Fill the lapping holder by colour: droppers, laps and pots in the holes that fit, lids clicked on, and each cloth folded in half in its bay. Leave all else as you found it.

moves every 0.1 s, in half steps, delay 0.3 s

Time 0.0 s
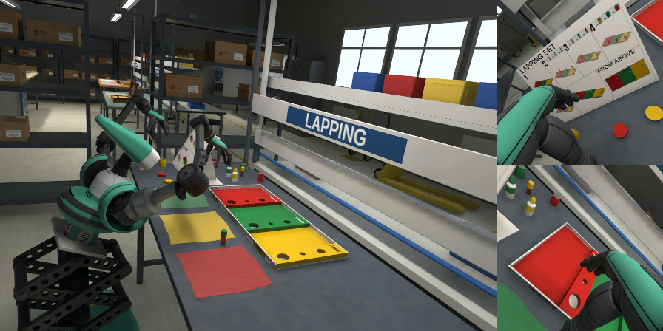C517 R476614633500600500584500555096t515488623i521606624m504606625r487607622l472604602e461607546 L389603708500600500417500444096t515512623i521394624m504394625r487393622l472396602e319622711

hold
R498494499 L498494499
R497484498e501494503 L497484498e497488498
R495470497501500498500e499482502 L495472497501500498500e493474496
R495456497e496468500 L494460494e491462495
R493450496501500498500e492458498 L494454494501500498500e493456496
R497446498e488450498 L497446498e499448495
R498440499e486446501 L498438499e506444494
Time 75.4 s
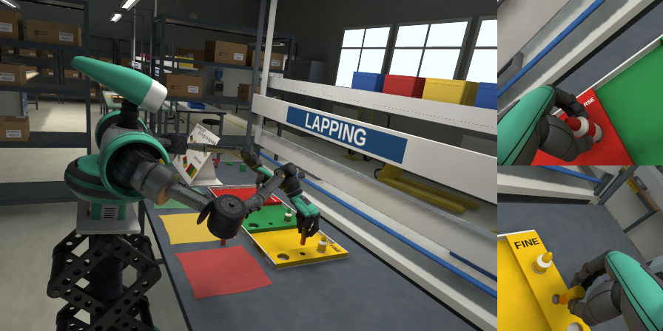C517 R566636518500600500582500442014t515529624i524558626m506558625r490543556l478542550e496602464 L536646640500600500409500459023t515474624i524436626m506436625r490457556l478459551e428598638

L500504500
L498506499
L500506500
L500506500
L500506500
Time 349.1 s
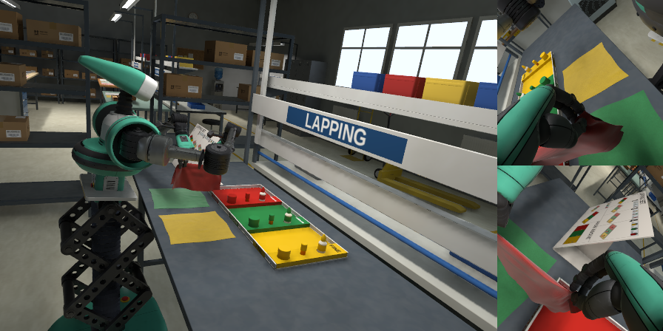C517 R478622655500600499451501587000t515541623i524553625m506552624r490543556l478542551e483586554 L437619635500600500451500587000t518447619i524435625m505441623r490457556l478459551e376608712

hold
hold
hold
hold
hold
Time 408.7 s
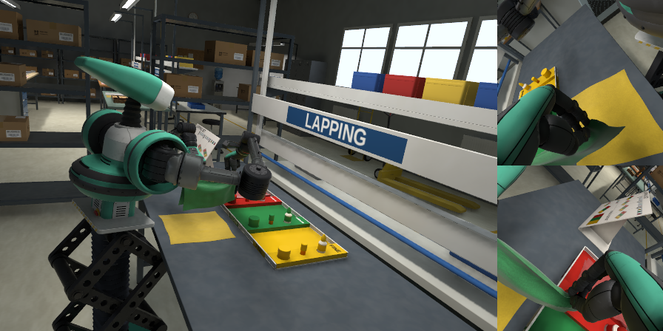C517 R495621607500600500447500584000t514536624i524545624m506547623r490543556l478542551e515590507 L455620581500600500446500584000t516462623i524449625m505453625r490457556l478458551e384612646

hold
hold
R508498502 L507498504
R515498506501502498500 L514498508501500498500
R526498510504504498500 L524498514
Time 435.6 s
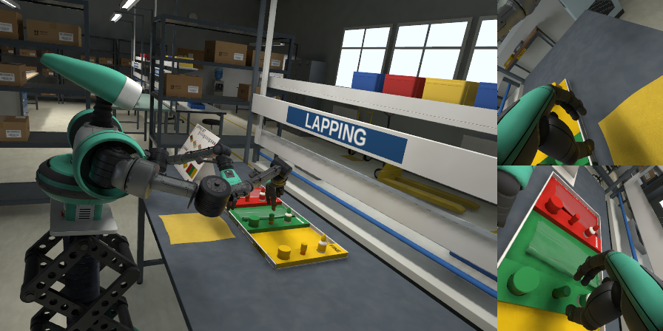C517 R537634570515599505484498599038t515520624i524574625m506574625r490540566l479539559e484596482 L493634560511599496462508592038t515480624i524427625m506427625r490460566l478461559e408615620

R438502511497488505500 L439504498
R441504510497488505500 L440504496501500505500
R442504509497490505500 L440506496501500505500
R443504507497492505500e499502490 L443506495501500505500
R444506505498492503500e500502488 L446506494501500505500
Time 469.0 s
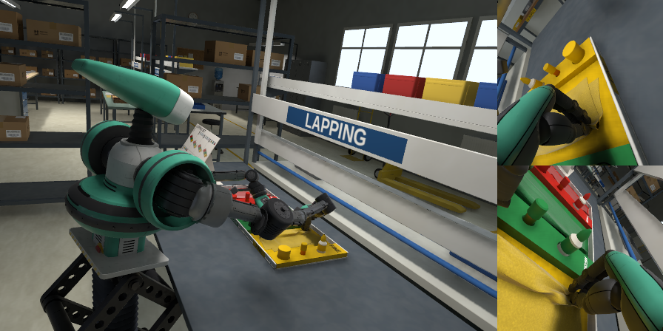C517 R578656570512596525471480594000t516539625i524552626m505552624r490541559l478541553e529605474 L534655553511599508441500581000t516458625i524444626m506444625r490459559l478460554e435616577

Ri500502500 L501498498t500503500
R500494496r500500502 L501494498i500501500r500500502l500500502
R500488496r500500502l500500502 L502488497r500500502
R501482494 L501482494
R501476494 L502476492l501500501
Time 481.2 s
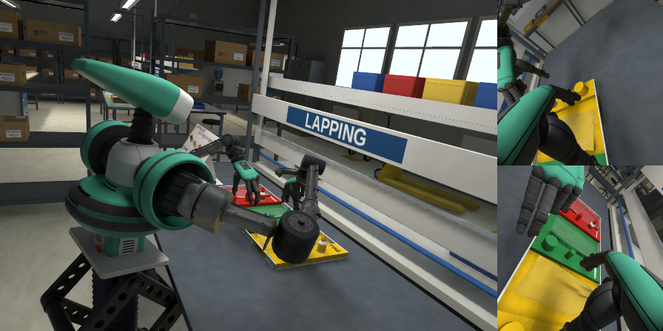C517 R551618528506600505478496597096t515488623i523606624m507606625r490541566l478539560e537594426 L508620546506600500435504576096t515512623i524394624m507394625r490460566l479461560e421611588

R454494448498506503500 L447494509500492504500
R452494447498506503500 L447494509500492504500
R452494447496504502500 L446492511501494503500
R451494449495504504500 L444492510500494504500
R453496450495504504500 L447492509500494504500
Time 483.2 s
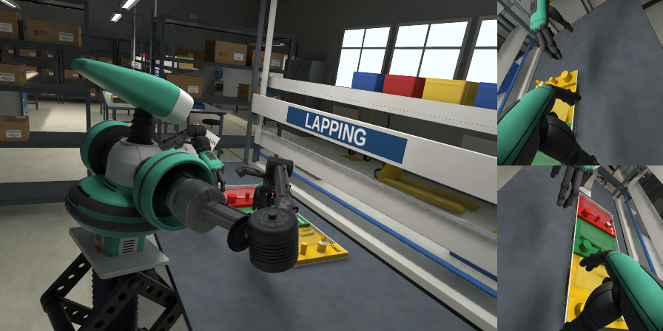C517 R522615499500600500489500599096t515488623i523606624m507606625r490541566l478539560e520578392 L476615552500600500424500565096t515512623i524394624m507394625r490460566l479461560e392609594

hold
hold
hold
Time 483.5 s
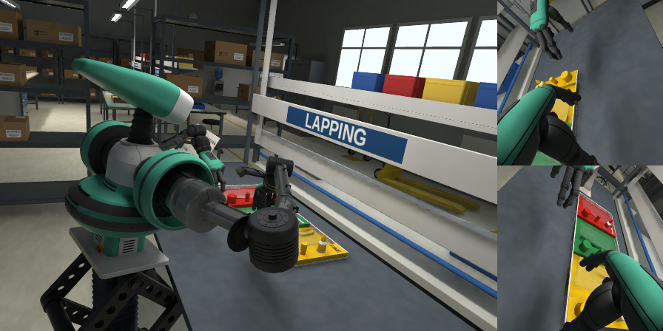C517 R522615499500600500489500599096t515488623i523606624m507606625r490541566l478539560e520578392 L476615552500600500424500565096t515512623i524394624m507394625r490460566l479461560e392609594

hold
hold
hold
L500500500
hold
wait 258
done
